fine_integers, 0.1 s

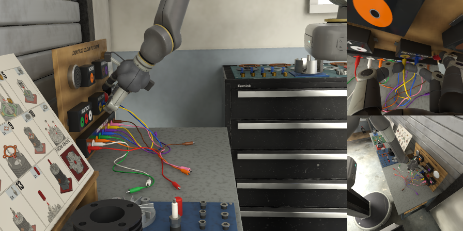R 738 32 155, 68 -13 -72, 15 -94 30, 2, tips 0 -15 159, 30 95 176, 0 10 161, -30 95 176. Base. Camera 275 1131 411, 22 -94 -24, -97 -22 -3
73838,3222,15532,26906,3656,10387,220,0,-1535,15933,3034,9455,17583,0,1015,16116,-3034,9510,17593,0,0,0

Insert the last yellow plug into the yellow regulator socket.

74177,3264,15481,26911,3646,10381,0,0,950,13980,3034,9532,17590,0,-2567,13184,-3034,9484,17604,-8,0,1
